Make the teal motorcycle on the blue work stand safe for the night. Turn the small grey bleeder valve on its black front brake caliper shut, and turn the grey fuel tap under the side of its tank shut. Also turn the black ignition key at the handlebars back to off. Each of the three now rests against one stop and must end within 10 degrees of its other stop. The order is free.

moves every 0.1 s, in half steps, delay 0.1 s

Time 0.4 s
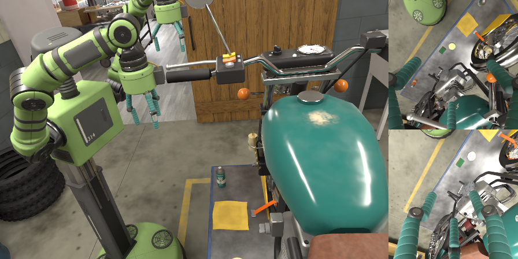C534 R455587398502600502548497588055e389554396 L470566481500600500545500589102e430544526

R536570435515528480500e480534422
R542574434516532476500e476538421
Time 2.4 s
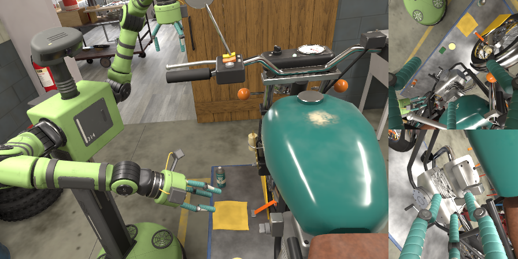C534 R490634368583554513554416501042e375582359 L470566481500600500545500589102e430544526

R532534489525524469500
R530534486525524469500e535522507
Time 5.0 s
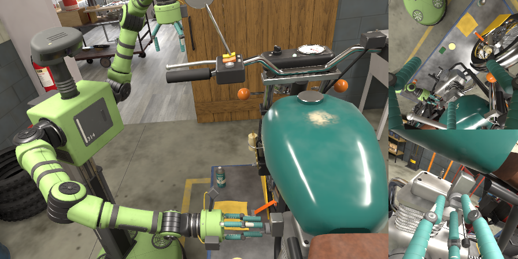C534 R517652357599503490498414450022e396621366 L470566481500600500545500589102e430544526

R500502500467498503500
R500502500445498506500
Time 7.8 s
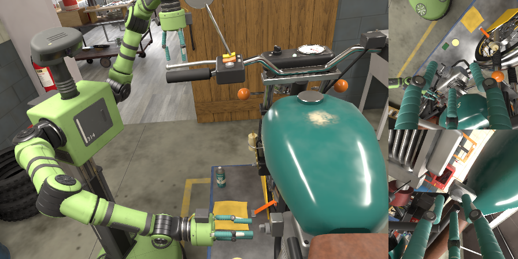C534 R508654356599503489511457590033e395613364 L473573475498600493544508590054e434547527

R407496510500498500540e456440473 L549602431463492506500e575570542
R426498507500500500540e468452483 L551610433459492506500e572578547
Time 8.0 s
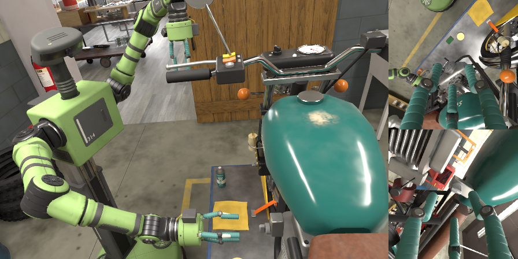C534 R500653357599503490510457590068e390609360 L477582469496598483541517589041e441552531

R449498504500500500529e477466490 L550612435457492504500
R473500502 L552616439455490503500
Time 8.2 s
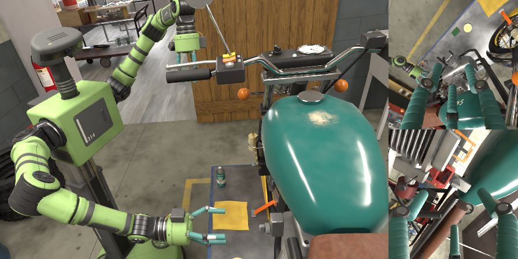C534 R493653358599503490511457590093e386604359 L482592463495596471539529588041e447559534

L551616441453488501500
L552620449454486499500
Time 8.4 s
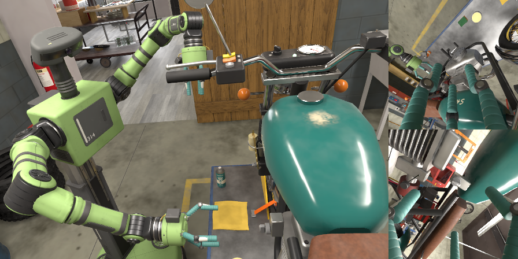C534 R491653358599503490511457590102e385602358 L486602458495591458536541584041e452565538

L551622455454486495500
L550624463457484493500e523580546
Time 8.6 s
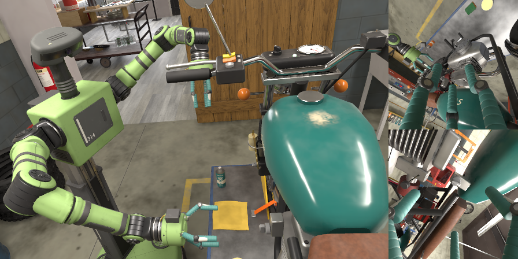C534 R491653358599503490511457590102e385602358 L491612453497584446532552579041e456572542

L549624469457482491500e518578543
L550626479459480490500e515576537
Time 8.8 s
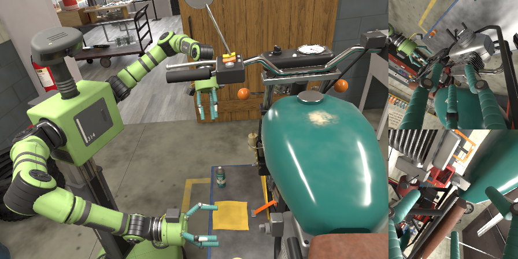C534 R491653358599503490511457590102e385602358 L495623450501576435530561573041e459580546

L550630487462478486500e516580529
L549632495466474485500e512584528
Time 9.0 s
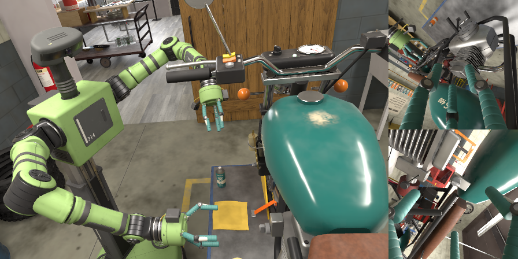C534 R491653358599503490510457590102e385602358 L499634448508568427527569567041e460586549

L548632503468472483500e512574516
L543632513470468483500
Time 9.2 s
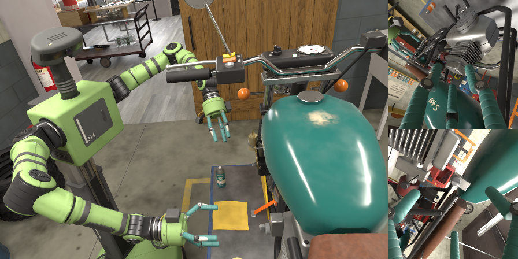C534 R491653358599503490510457590102e385602358 L504646447517559421525575562041e461593551

L539628520472466482500e519516467
L536624530477464480500e523518457
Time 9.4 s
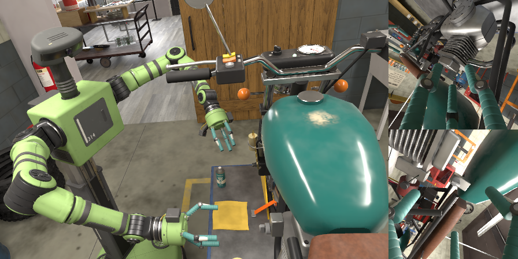C534 R491653358599503490510457590102e385602358 L508657448527551418523579557041e462599552

L536618540481460479500e522546465
R500500498 L537616552485456479500e514582486
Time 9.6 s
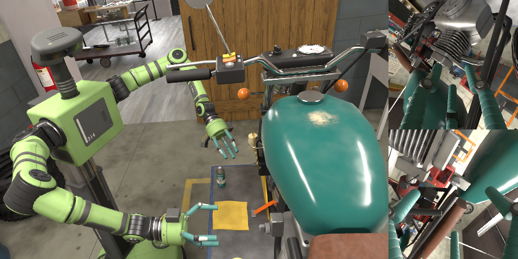C534 R491653358599503490511457590102e385602358 L510667450538543418522582553041e464600548

L532610557489454482500e504602499
L527602561491454482500e498608500
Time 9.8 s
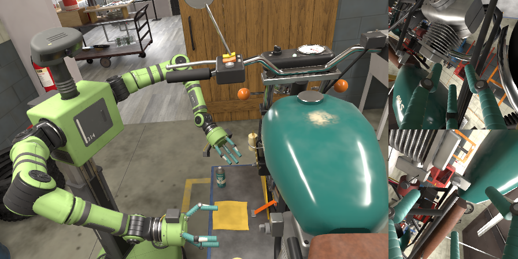C534 R491653358599503490510457590102e385602358 L514678455551536422520583552041e466606547

L521594560491454482500e492604497
L519588564493454483500
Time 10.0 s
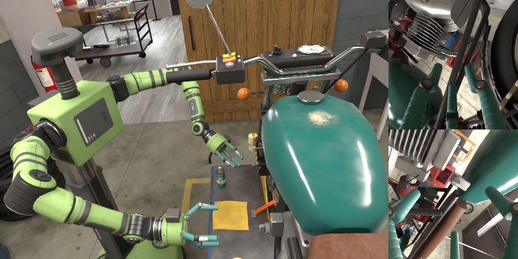C534 R491653358599504490510457590102e385602358 L516686460563531429517584552041e466616547

L516584565492456485500
L514580569494454485500
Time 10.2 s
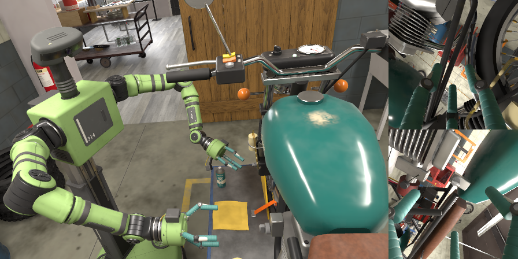C534 R491653358599503490511457590102e385602358 L518694465574526438514584552041e465625546

L511578573494454487500
L506574578494454487500
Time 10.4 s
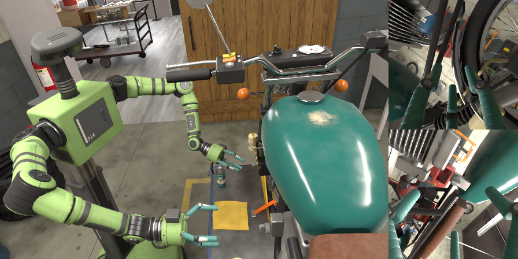C534 R491653358599503490511457590102e385602358 L519701472583521448511585552041e464632544

L506570580494454487500
L502564579496456487500
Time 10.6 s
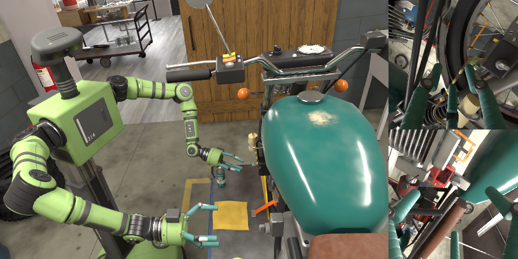C534 R491653358599503490511457590102e385602358 L520708478590517460507585552041e463639541

L501558573498460490500
L499546562497468491500
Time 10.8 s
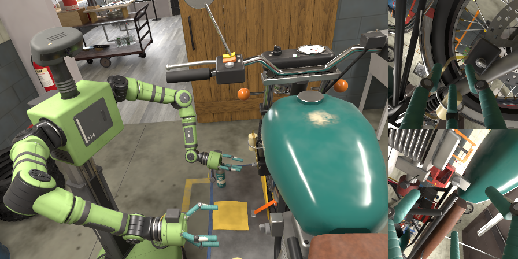C534 R491653358599503490510457590102e385602358 L520714485595513472503586551041e461645539

L499534548497476493500
L500518528
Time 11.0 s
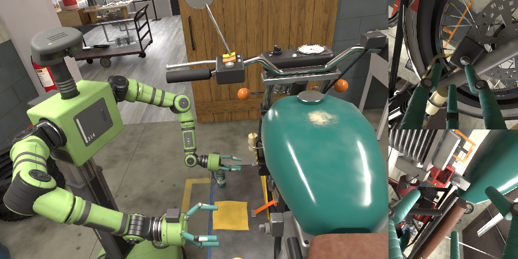C534 R491653358599503490510457590102e385602358 L520718491598510481501586551041e458650537

L500508512500494500500
hold
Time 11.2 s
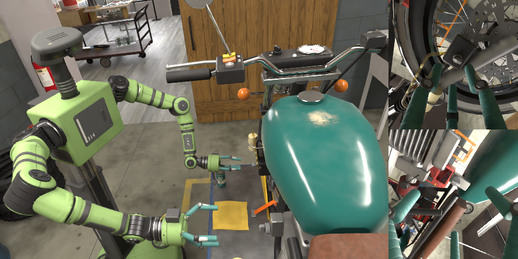C534 R491653358599503490510457590102e385602358 L520719493598509485500587550041e457653536

hold
hold
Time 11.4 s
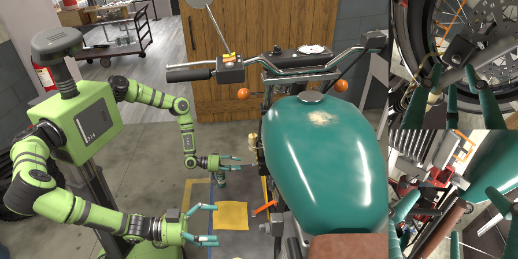C534 R491653358599503490510457590102e385602358 L520719493598510485499586550041e457653536

L525504498500500500490
L550506493
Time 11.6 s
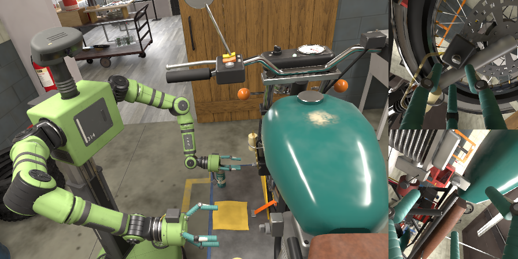C534 R491653358599503490510457590102e385602358 L520719493598510485499586550041e457653536

L568508492
L566508490
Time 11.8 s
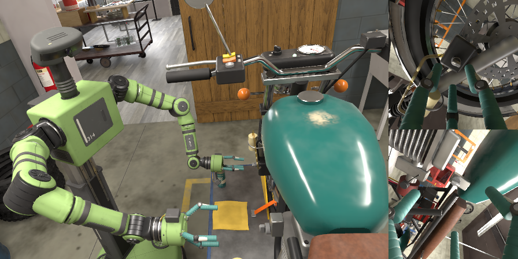C534 R491653358599503490510457590102e385602358 L525720493598509485499586550041e457653534

L552508492
L535506493
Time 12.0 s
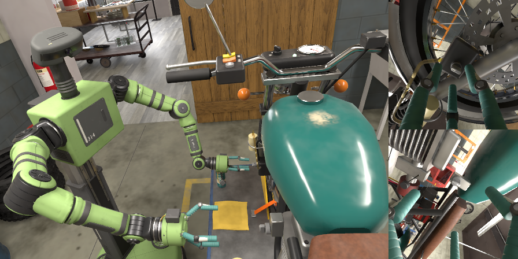C534 R491653358599504490511457590102e385602358 L531721492598509485499586550040e457654531

L520502499
L510502500500500500468
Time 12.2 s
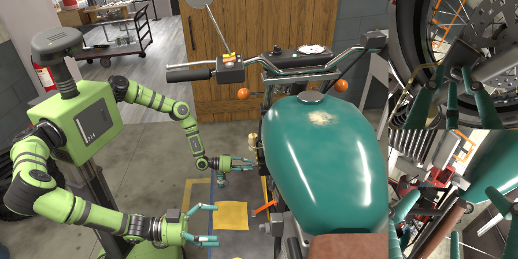C534 R491653358599503490511457590102e385602358 L534721491598509485499586550031e457655529

L506500501496500501500
L502500498490498502500
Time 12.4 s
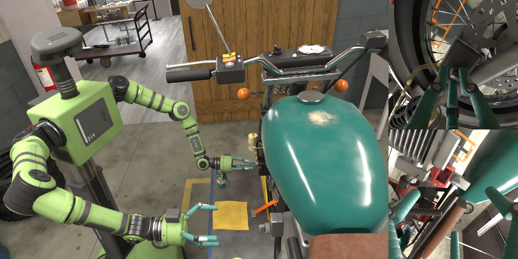C534 R491653358599503490510457590102e385602358 L535721492599509485499586550013e457655528

L500500498467496507500
L500500498444494510500
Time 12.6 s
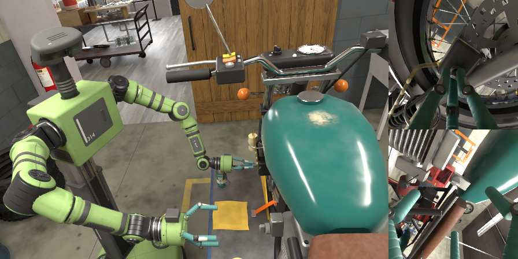C534 R491653358599503490510457590102e385602358 L535721492599509485499588547012e457656528

L502498498423492513500e498500510
L502498500413492515500
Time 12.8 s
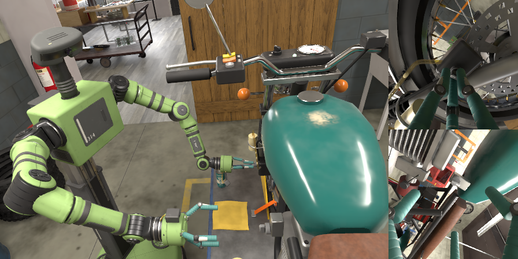C534 R491653358599503490510457590102e385602358 L535721492599508485496595530012e456656529

L502498500408492516500
L502498500408492516500
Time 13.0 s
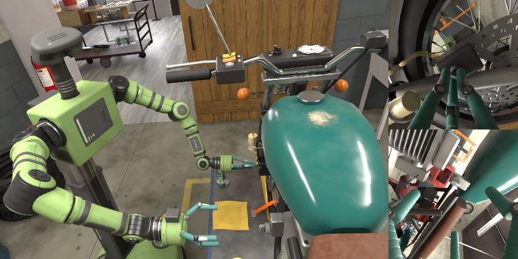C534 R491653358599503490510457590102e385602358 L535720492599508485493600504012e456657529

L502498502408492516500
L502498502408492516500
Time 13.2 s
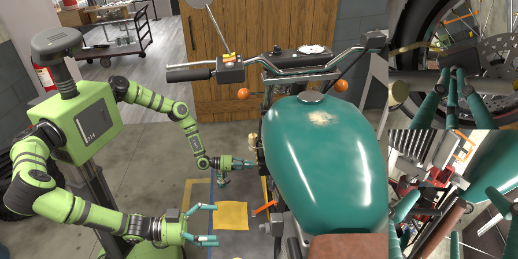C534 R491653358599503490510457590102e385602358 L535720492599508486489596476012e455657531

L502500502408492516500
L502500502411492515500
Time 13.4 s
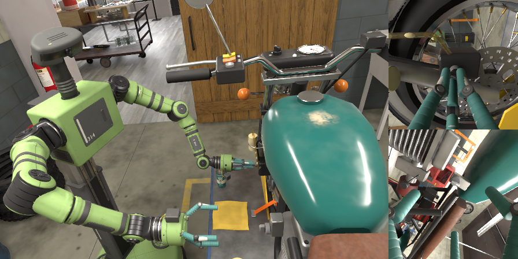C534 R491653358599503490510457590102e385602358 L535720492599508486485585450012e455658532

L502500502421494512500e497500508
L502502502436494510500
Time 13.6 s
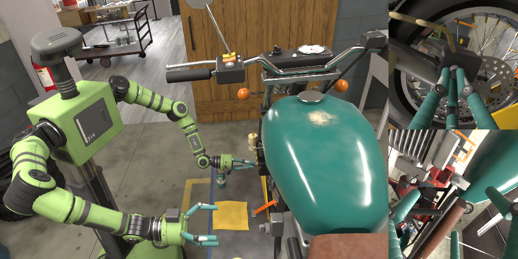C534 R491653358599503490510457590102e385602358 L535719493599509486484568429012e454658534

L502502500454496507500
L502502500471498506500
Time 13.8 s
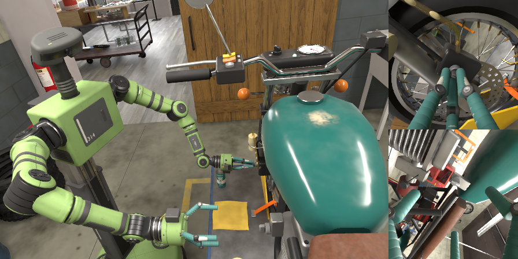C534 R491653358599503490510457590102e385602358 L535719493599509486483553417012e454658534

L500502500481500505500
L500502500487502504519
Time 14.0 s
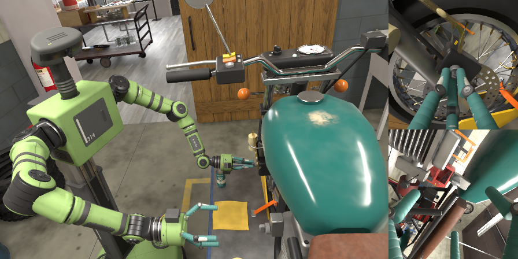C534 R491653358599503490510457590102e385602358 L535719493599508486484547413012e453659534

L498502500
L496502499495502503500
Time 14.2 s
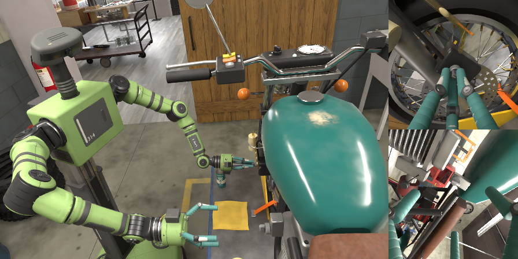C534 R491653358599503490510457590102e385602358 L535719493599509486484544412015e453659534

hold
hold
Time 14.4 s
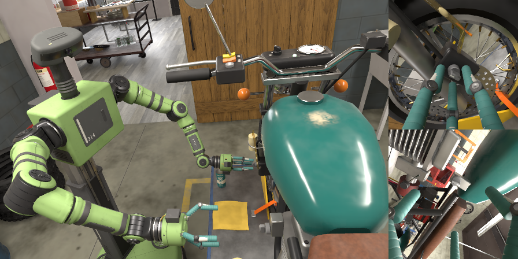C534 R491653358599503490510457590102e385602358 L535720493598509485483543411031e453658535

hold
hold
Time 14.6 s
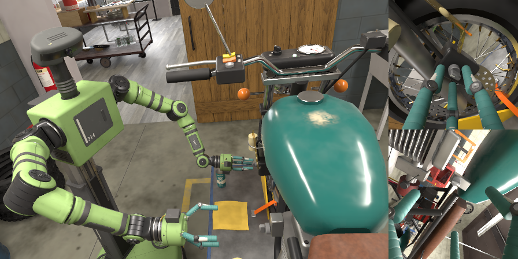C534 R491653358599503490510457590102e385602358 L535720493598510485483543411031e453658535

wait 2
L481498503
L463494506500500500510
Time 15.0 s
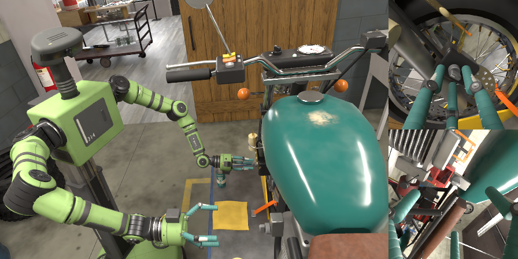C534 R491653358599503490510457590102e385602358 L535720493598510485483543411031e453658535

L447482518502506502500
L447464530503516507500
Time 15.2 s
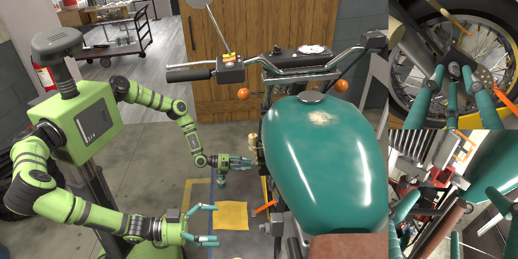C534 R491653358599503490510457590102e385602358 L531719494598510485482543411038e453658537

L456438548504528511500
L465412559506536513500
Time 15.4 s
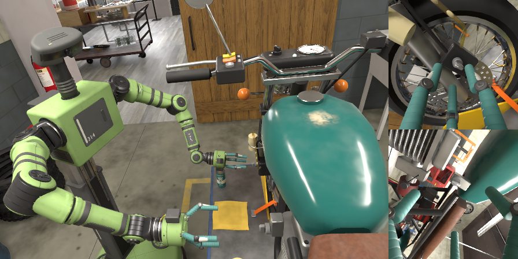C534 R491653358599503490510457590102e385602358 L526716497597512480477543413041e453655544

L474392563506538513500
L479380559508538513500
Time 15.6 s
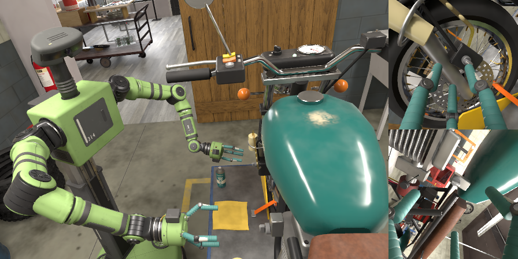C534 R491653358599503490510457590102e385602358 L523708502594517470466544417041e453646555

L484372550508534511500
L491368543509532509500
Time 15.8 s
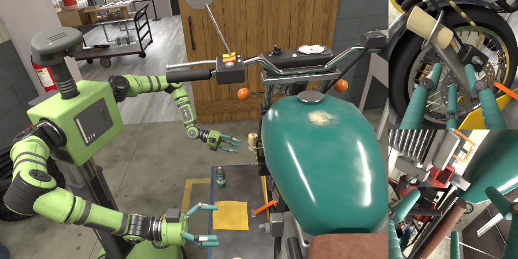C534 R491653358599503490510457590102e385602358 L521697507589522461455544422041e449635567

L499366532507530507500
L506364527507528507500
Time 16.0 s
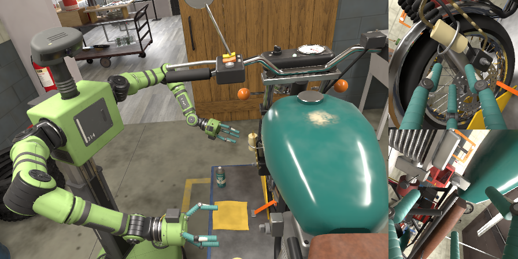C534 R491653358599503490510457590102e385602358 L521686511585525453447544428041e443625576

L511362520507524507500
L516364515507522507500
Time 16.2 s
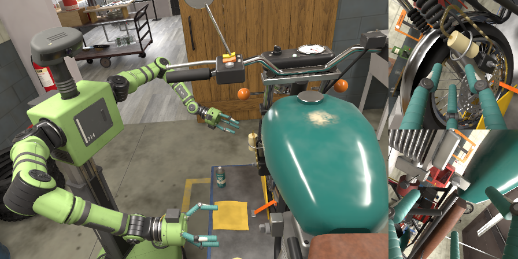C534 R491653358599503490510457590102e385602358 L521674513580528447440544433041e437618582

L517378507505520505500
L516396502503518505500
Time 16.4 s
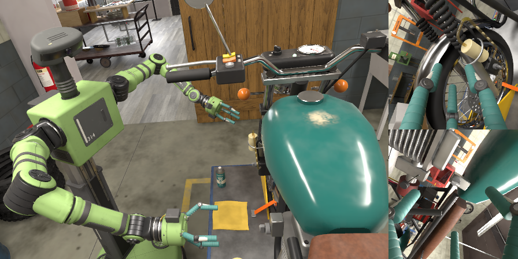C534 R491653358599503490510457590102e385602358 L523662514576531443435544438041e431613585

Re500500502 L514406498504516503500e491472505
L519398493504516503500
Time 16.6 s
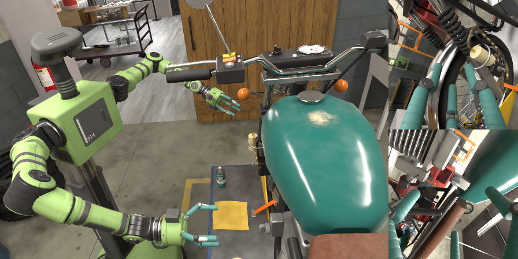C534 R491653358599503490510457590102e385602358 L524653515572533439431544442041e429611587

L524382486506518503500
L530368478504520503500
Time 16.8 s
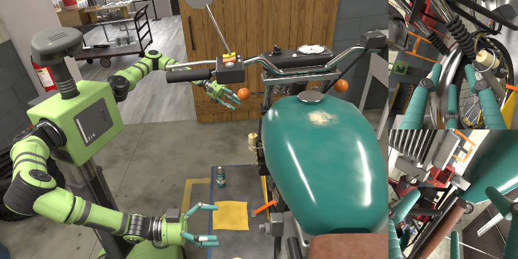C534 R491653358599503490510457590102e385602358 L526644514569534436428544447041e428608587

L532364475504520503500
L533366469504520503500
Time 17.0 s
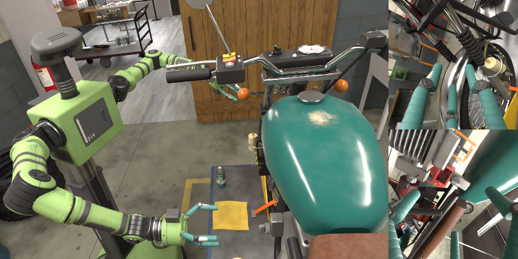C534 R491653358599503490510457590102e385602358 L528633512564536432425545452041e430608586

L534368465504520503500
L535372457502520502500
